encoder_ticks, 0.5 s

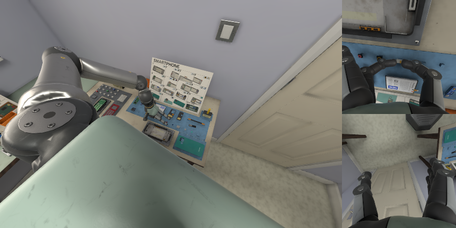R joints -2 133 14 120 -74 41 42, 396 -398 1214, 0 0 -100, 0 100 0, 126, tips 0 -75 145, 23 74 147, 0 74 147, -23 74 147. L joints 76 70 -113 110 -51 -12 44, 390 356 792, 3 -12 -99, -17 98 -12, 8, tips 0 14 129, 23 -102 130, 0 -12 131, -23 -103 129. Torso joints 790. Base. Head 33 58. Camera 111 38 1502, 44 29 -85, 55 -84 0
2025,3556,2212,3412,1207,2518,2531,126,0,-75,145,23,74,147,0,74,147,-23,74,147,2910,2848,757,3299,1472,1913,2551,8,0,14,129,23,-102,130,0,-12,131,-23,-103,129,790,0,0,2048,2424,2708

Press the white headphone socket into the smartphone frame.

2024,3556,2212,3412,1207,2518,2531,126,0,-75,145,23,74,147,0,74,147,-23,74,147,2910,2848,757,3299,1472,1913,2551,0,0,11,128,23,-97,134,0,-7,128,-23,-97,134,790,0,0,2048,2424,2708
